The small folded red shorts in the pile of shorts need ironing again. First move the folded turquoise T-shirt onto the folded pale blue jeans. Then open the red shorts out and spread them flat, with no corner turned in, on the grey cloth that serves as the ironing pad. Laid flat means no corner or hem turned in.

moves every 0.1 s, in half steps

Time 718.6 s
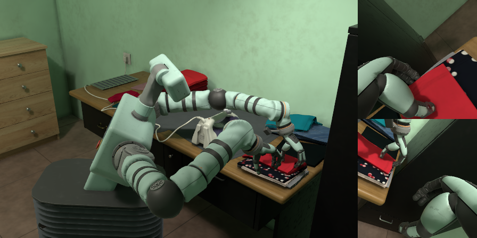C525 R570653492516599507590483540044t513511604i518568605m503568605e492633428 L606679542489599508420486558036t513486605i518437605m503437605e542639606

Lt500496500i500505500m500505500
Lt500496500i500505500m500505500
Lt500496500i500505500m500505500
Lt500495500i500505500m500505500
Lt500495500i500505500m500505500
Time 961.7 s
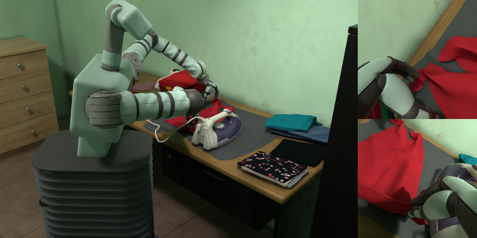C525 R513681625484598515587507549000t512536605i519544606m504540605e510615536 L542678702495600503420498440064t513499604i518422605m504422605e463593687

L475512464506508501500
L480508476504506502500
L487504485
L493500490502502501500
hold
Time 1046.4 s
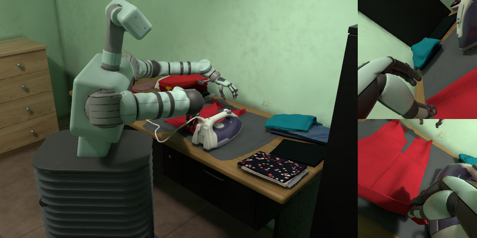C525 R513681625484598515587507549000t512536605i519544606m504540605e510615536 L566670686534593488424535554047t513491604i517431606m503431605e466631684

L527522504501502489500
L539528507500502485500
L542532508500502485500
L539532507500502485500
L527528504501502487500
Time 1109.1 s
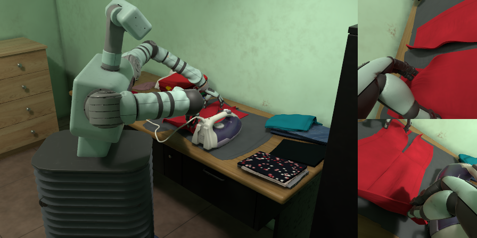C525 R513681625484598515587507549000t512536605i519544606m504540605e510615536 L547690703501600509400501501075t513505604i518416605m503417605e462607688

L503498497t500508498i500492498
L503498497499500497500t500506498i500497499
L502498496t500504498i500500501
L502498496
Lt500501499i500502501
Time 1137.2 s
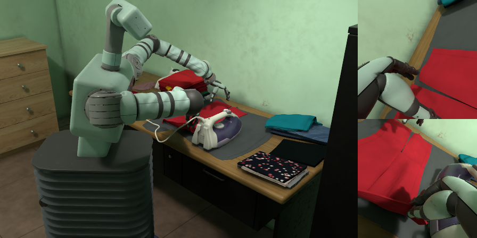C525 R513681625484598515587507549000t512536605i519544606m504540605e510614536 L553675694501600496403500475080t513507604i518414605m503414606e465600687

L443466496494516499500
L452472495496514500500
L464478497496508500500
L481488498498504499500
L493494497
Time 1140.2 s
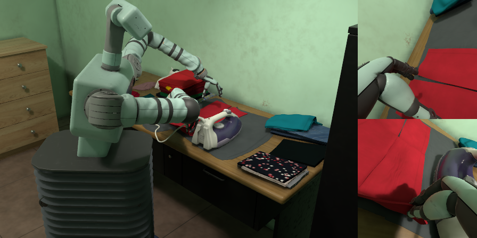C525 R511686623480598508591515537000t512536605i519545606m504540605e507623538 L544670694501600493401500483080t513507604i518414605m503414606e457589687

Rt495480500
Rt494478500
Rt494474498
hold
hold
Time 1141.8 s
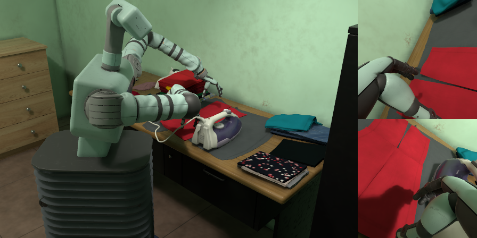C525 R513680626484598510590510542059t512501605i518574606m503572606e508618538 L544670694501600493401500483080t513507604i518414605m503414606e457589687

R507448508506484492500e508462497
R507440508509482491500e511444496
R506434505509480491500e512434492
R508428502509478491500e512432488
R511422496510480492500e512434479
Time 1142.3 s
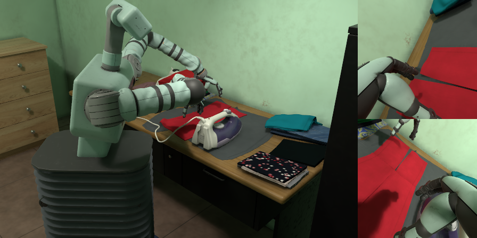C525 R515664628490599514581499558070t513498605i518581605m504581606e512603536 L544671694501600493401500483080t513507604i518414605m503414606e457589687

R510416492512482492500
R510416487512484492500
R508424486510486492500
R507442490509490495500
R503460493506494496500
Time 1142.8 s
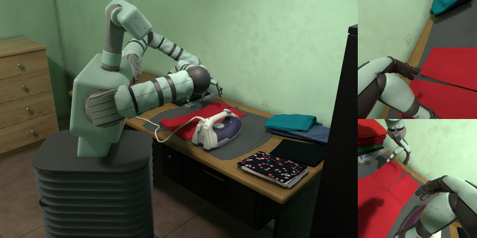C525 R519644626495597523572488568070t513498605i518581605m504581606e515591526 L544670693501600493401500483080t513507604i518414605m503414606e457589687

R500480496
R499492497
hold
hold
L484498491497504501500
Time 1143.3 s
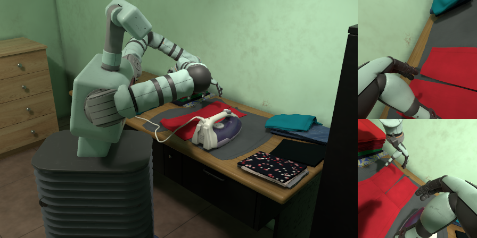C525 R519642625496597524571486569070t513498605i518581605m504581606e515590525 L543670693501600493401500484080t513507604i518414605m503414606e457589687

L466500482496508505500
L445502475494512508500
L429504468491516509500
L422504464489518510500
L420504463488518512500
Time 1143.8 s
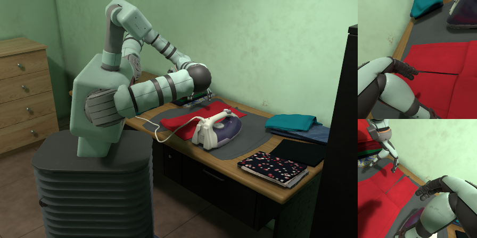C525 R519642625496597524571486569070t513498605i518581605m504581606e515590525 L526672686492599486400491497080t513507604i518414605m503414606e451581685

L420506463488518512500
L420506463488516512500
L424504463491514511500e467490496
L428502465494512508500e462494496
L430502466497510507500e463492494
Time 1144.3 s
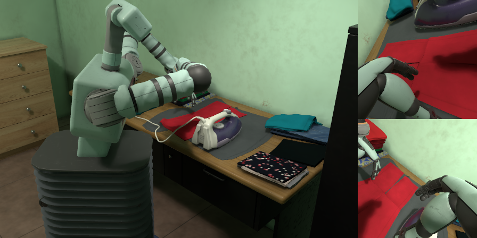C525 R519642626495597524571486569070t513498605i518581605m504581606e515590525 L505674677481596481402483511080t513507604i518414605m503414606e442576683

L434500467497506507500e466492493
L436500466497506507500e467492491
L436502466497506507500
L435502468497506507500
L435500468497506507500
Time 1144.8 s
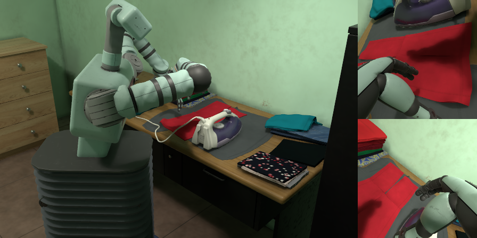C525 R519642625495597524571486569070t513498605i518581605m504581606e515590525 L488676668474594479404477517080t513507604i518414605m503414606e433572680

L434500467498506505500
L435500468498506505500
L441500471497506507500
L449504472
L463508481498504504500
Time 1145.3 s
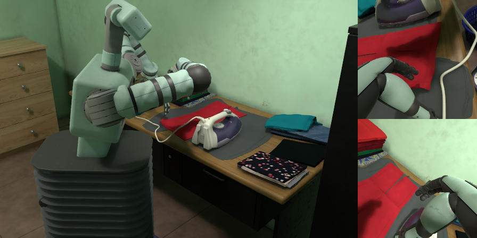C525 R519642625496597524571486569070t513498605i518581605m504581606e515590525 L472677661469593479406473522080t513507604i518414605m503414606e425569676

L478510490
L492512494
L497514497
L498514499
L498514499
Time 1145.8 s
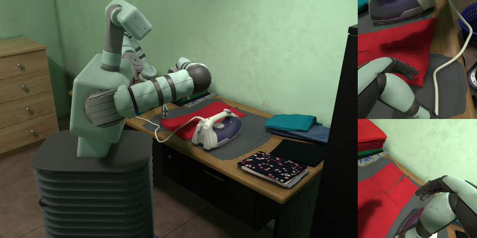C525 R519642626495597524571486569070t513498605i518581605m504581606e515590525 L470682660468592479407473523080t513507604i518414605m503414606e427571677

L498514499502500501500
L498514499
L499510497
L499506497
L498494499
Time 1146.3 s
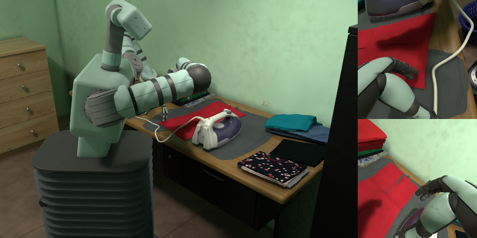C525 R519642625496597524571486569070t513498605i518581605m504581606e515590525 L470685660467592479407472523080t513507604i518414605m503414606e430574680

L500482500
L500472500
L500466500
L505464504
L512464512499498497500
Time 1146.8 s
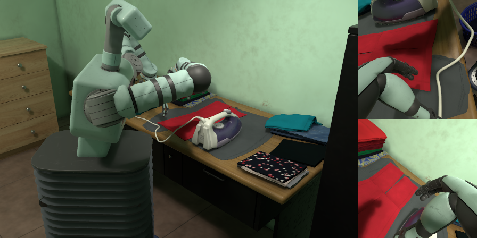C525 R519642625496597524571486569070t513498605i518581605m504581606e515590525 L471677661468592479407472522080t513507604i518414605m503414606e426569676

L524466524
L535468534500498496500
L540472538498496495500
L538474537498496495500e496518509
L529478529500498496500e496516509
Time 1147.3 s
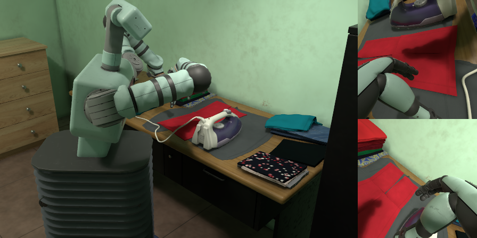C525 R519642626495597524571486569070t513498605i518581605m504581606e515590525 L481670671472593477405476520080t513507604i518414605m503414606e423571676

L519482520500498496500
L509490509
hold
hold
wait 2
R496494498 L498494499
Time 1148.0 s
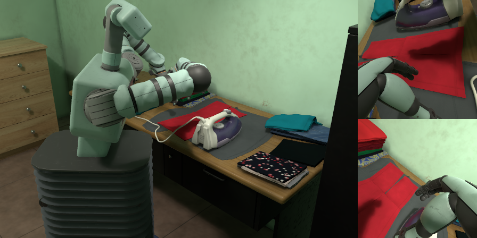C525 R519642625496597524571486569070t513498605i518581605m504581606e515590525 L483669673473593477405478520080t513507604i518414605m503414606e423572677

R496484498e492480503 L498486499e499492502
R496468498501500498500e482452505 L496470498e495480506
R497452497e476432504 L496454498501500498500e491466509
R495444498e474428504 L496444498e491460509
R495448498e476436504 L497448497e496460509
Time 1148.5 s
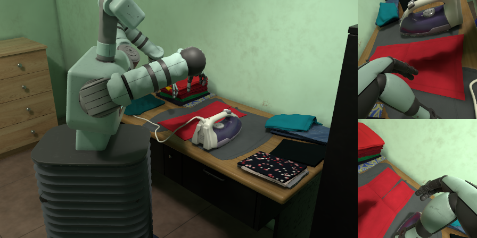C525 R518631626496597524571485569070t513498605i518581605m504581606e511576526 L483658673474594477404479519080t513507604i518414605m503414606e420565677

R499456497e480446504 L499456497e501462512
R503460497e480448504 L501458498e501462512
R502462496e480448506 L501458498e504462511
R499468497e483456508 L499466497e509464513
Re488474508 L499482497501500503500e512478512
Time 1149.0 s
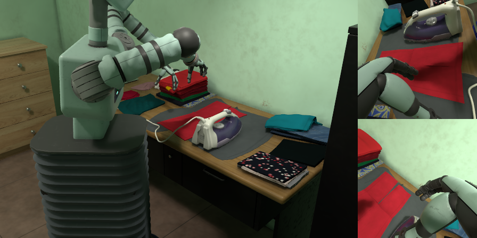C525 R519622626496597524571485569070t513498605i518581605m504581606e505561527 L483649673474594477404478520080t513507604i518414605m503414606e420554680

R499496497499500502500 Le510494507
L499500497500500500500
L501496498
hold
hold
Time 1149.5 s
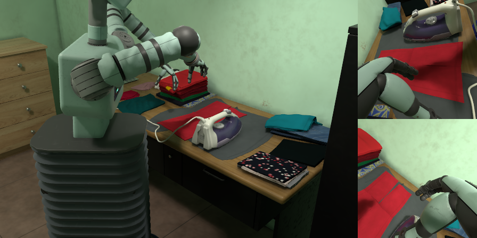C525 R519622625495597524571487569070t513498605i518581605m504581606e505560527 L484649673473593477405477520080t513507604i518414605m503414606e421553680

hold
hold
hold
hold
hold
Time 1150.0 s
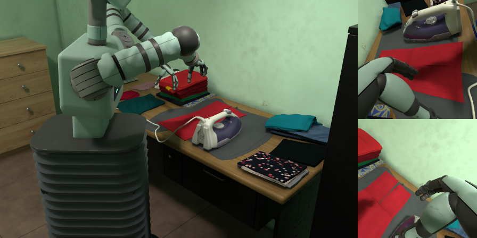C525 R519622625495597524571486569070t513498605i518581605m504581606e505560527 L484649673473593477405477520080t513507604i518414605m503414606e421553680

hold
hold
hold
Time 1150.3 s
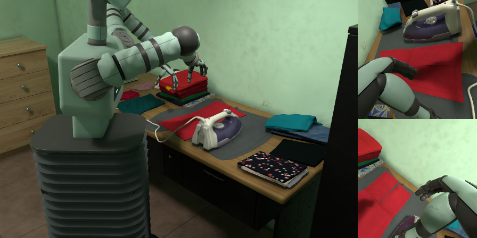C525 R519622625495597524571486569070t513498605i518581605m504581606e505560527 L483649673473593477405477520080t513507604i518414605m503414606e421553680

hold
hold
hold
hold
hold
R496496498
done
